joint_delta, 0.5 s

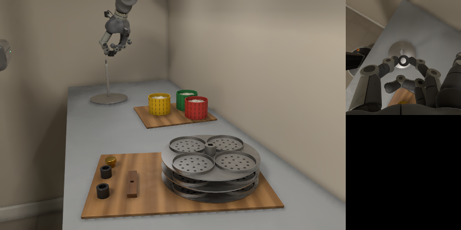R joints 6 45 37 91 -10 60 -21, 574 328 255, -20 46 -87, 92 39 0, 24, tips 0 -24 176, 30 127 155, 0 23 180, -30 -25 119. Torso joints 917. Base. Camera 278 -1125 434, 37 87 -33, 92 -39 -1

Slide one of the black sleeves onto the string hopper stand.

R482496503514511474523485t500510497i500500500m500486495r500500501
